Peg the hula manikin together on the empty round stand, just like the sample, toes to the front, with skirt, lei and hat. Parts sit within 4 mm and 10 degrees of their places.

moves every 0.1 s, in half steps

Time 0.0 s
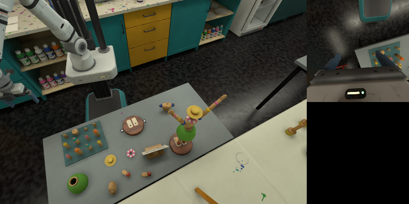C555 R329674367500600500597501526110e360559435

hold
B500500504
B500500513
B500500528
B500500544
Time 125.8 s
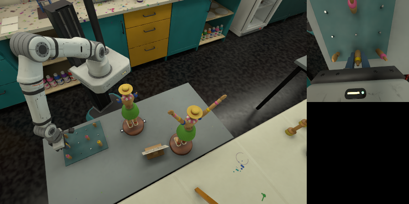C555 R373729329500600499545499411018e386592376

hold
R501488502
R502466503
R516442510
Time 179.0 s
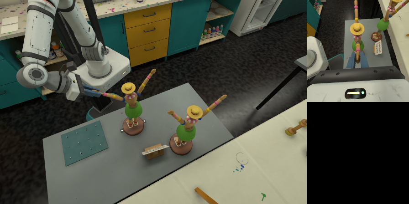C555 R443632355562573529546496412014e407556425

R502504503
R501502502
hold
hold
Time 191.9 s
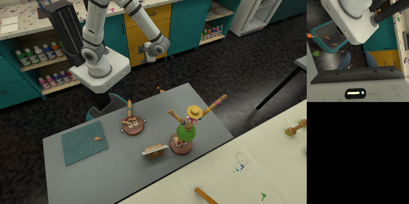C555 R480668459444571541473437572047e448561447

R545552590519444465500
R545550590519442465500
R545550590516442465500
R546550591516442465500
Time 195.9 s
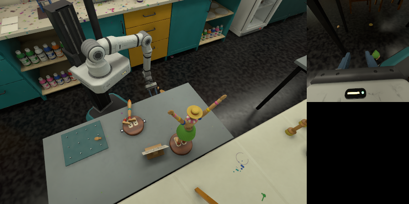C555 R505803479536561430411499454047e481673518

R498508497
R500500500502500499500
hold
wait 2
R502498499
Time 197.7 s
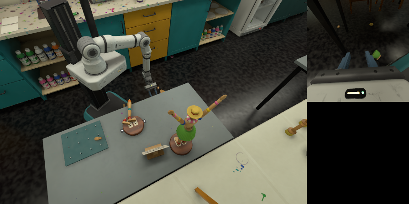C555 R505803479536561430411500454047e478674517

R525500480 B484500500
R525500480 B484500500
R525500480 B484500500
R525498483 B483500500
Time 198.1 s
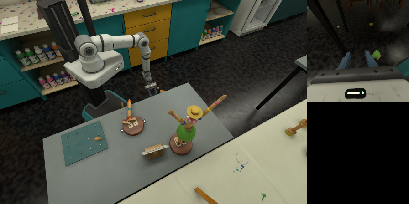C555 R505803479536561430411500454047e476675516

R525498480 B483500500
R525500480 B484500500
R525500480 B484500500
R523500484 B484500499
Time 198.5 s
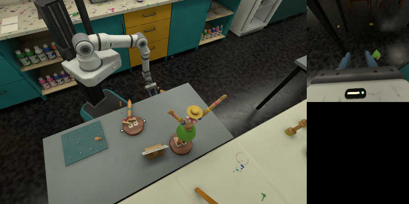C555 R505803479536561430411500454047e473675515

R523500484 B485500499
R520500484 B486500499
R520500484 B487500499
R519500485 B488500499
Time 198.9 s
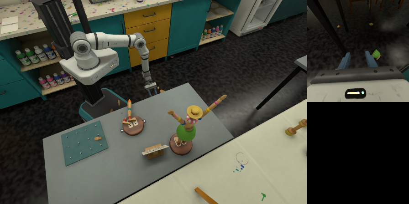C555 R505803480536561430411500454047e470675515

R517500486 B489500499
R514500489 B490500499
R513500490 B491500499
R511500491 B492500499
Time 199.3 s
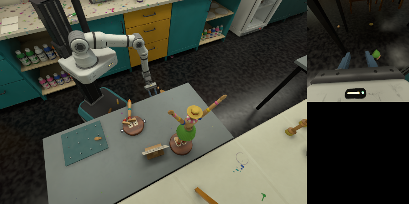C555 R505803480536561430411500454047e468676515

R508500494501500502500 B494500499
R506500495 B496500499
hold
R503500498 B499500499
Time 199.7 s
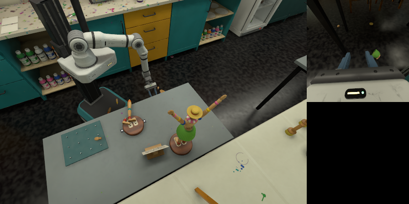C555 R505803480536562430411500454047e467676514

R505500496 B499500500
R505500493 B499500501
R505500493 B499500504
R505500493 B498500506
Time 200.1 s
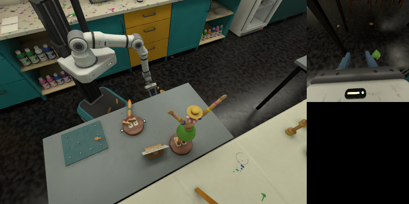C555 R505803479536562430411500454047e467676513

R505498493 B497500510
R504498492 B497500514
R504500492500502500500 B497500518
R506500488 B496500520
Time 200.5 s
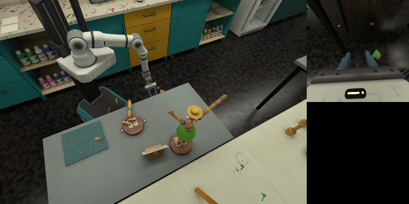C555 R505803479537562430412500453047e466676514

R509500483500502500500 B495500522
R509500475499504498500 B495501523
R509500470500506500500 B495501525
R510500467500506500500 B494501527
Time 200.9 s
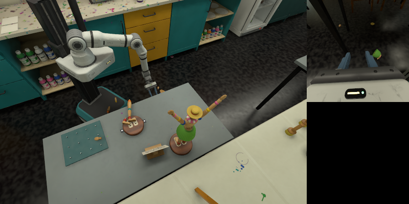C555 R505803482537562431412500452047e464676515

R511498466500506500500 B493501528
R510500464500506500500 B493501531
R513500462500506500500 B493502533
R512500460500506500500 B493502535
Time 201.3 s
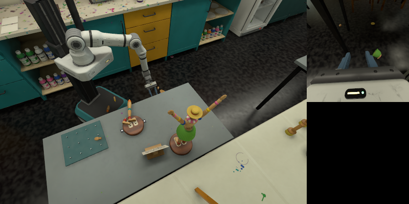C555 R506803483538562431412500452047e462677516

R512500457500506500500 B492502536
R513500455500508500500 B492502538
R516500455500508500500 B492503539
R516500452500508500500 B491503538
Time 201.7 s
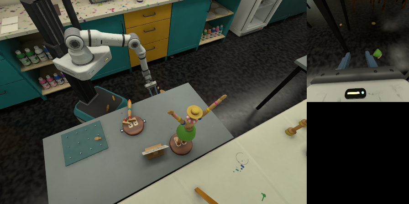C555 R506803484538562431413500451047e460677517

R515500448500508500500 B490504540
R515500448500510500500 B490504541
R515500451499510498500 B490504544
R514500453499508498500 B491505546
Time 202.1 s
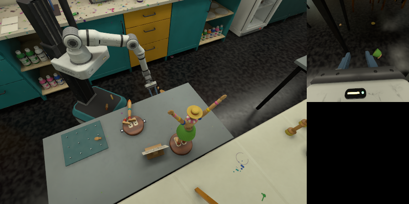C555 R506803484538562431412500452047e457678516

R513500452500508500500 B492505547
R515500451500508500500 B492506547
R513500449500508500500 B493506547
R515500448500508500500 B493506546
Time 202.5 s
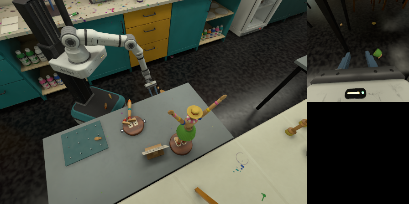C555 R505803485539562432413500450047e453679517

R514500446500510500500 B493507544
R511500443500510500500 B493507543
R514498446500510500500 B494508542
R513500449500508500500 B494508541
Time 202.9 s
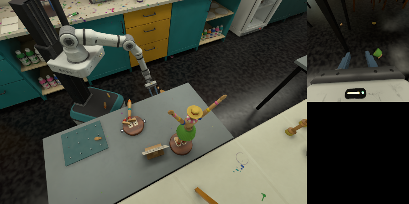C555 R506803486539562432413500451047e451680517

R512500450500508500500 B493509539
R510500451500508500500 B493509537
R508500455500508500500 B493510537
R509500460500508500500 B494511535
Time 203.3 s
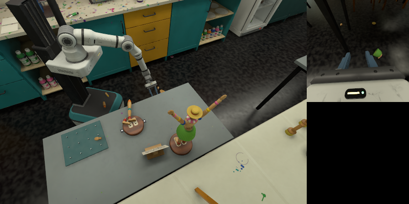C555 R506803485539562432413500451047e448681516

R509500460500508500500 B495511533
R506500462500506500500 B495512531
R506500462499506498500 B495512528
R506500465499506498500 B496513525
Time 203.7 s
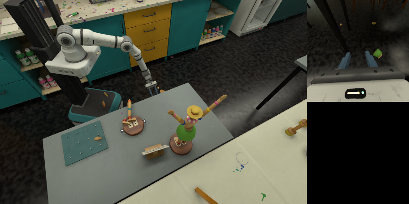C555 R506803484539562431413500451047e446682515

R503500468500506500500 B496513523
R503500472500506500500 B496513520
R503498475 B497514518
R501500479500504500500 B498514514
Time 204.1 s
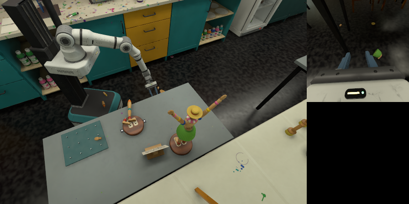C555 R506803483538561431413500451047e445683514

R501500482500504500500
R498498481500504500500
R499498483
R499498486500502500500
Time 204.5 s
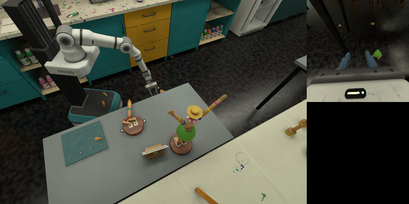C555 R506803481537562431412500453047e446683513

R498500491500502500500
R499500496
hold
hold
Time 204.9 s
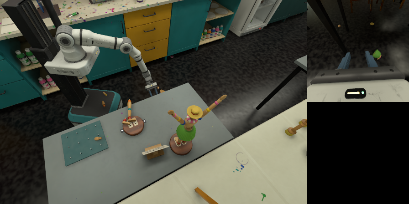C555 R506803480537562430411500454047e446683512

B500500500
R499500496 B500500501
R501500494 B499500503
R498498491500502500500 B498500507
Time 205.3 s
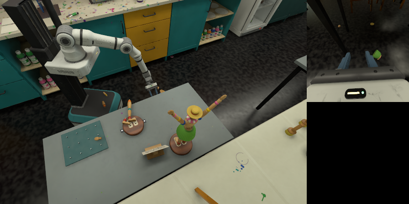C555 R507803479537562430411500454047e446683512

R498498491 B498500512
R497500490500502500500 B499500517
R499500488500502500500 B500501521
R498500481500504500500 B500501524
